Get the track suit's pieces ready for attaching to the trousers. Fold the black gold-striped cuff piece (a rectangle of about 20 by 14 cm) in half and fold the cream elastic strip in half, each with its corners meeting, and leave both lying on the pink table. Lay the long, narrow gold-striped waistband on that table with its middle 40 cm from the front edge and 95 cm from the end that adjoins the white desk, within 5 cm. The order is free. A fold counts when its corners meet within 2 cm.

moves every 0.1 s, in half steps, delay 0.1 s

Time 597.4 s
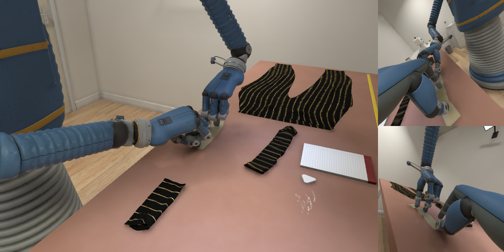C527 R510621461556574539575435515000t526558698i530592701m511570619r482564607e387561344 L524621492492599485549517585036t527470697i527386700m511430619r482436607e487477516

Rt497488503 L500502508t500503502
L501502507t500503502
Rt497488502 L500502508499500501500t500503501
L500502508
L501502510t499504501
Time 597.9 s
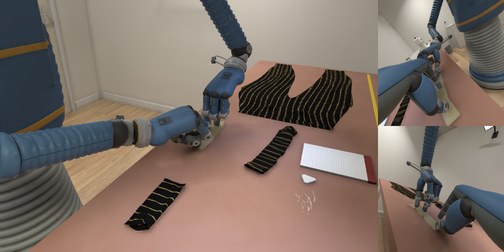C527 R510620461556574539575435515000t526558698i530592701m511570619r482564607e387560344 L524621493492599485549517585032t527466698i527386700m511430619r482436607e487477517

L502502511
Lt500504500
L501502507
hold
hold
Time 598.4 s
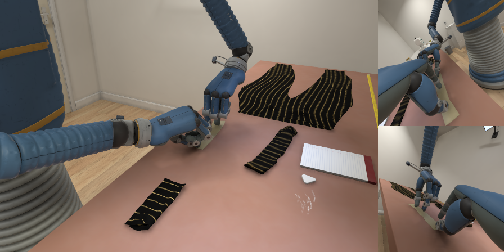C527 R510621461556573539575435515000t526558698i530592701m511570619r482564607e387561344 L525621495491598485549518585030t527464698i527386700m511430619r482436607e487478518

Lt499505501
hold
R496504496t498485502i500504499
R496492496t498478502i499509499 L497494500
R495480491t498477502 L497488500
R487470483499500501500t498478502
R476466468496500501500t498482502 L497488500
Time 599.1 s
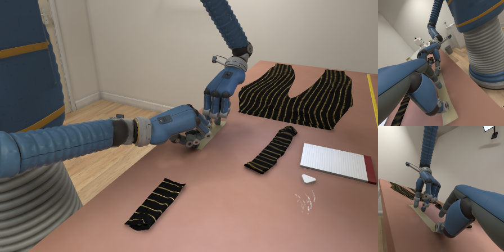C527 R510619461556573539575435515012t526547698i529600699m511570619r482564607e388560343 L525620495491598485549517585033t526467699i527386700m511430619r482436607e487478518

R458462446491500503500t498487501 L494486497t501500500
R443462427487500504500t499495501e492444420 L493482493501500499500t501497499
R431460411486502505500t501506499 L491484487504498496500t501496499
R424460404484502506500t502514499 L489486480509496495500
R424462401484502506500t502513498e478426406 L485492473513496493500
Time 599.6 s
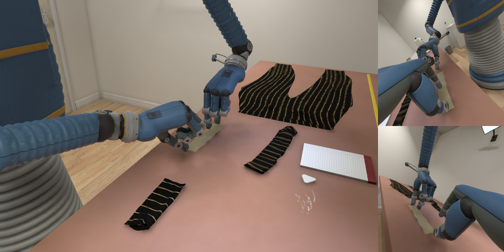C527 R502613449555576533576437518022t525537699i529601700m511570620r482564607e386552331 L525618494492599485549517586032t527465698i527386700m511430619r482436607e486475517

R429464405484500506500t501509499e476426413 L484496468514494492500
R439472420487500507500e480434428 L483498464514496492500
R453476437488500505500e484448447 L484498465514494492500
R469484461e494462470 L486498470513496493500
Re501476486 L488496478510496493500
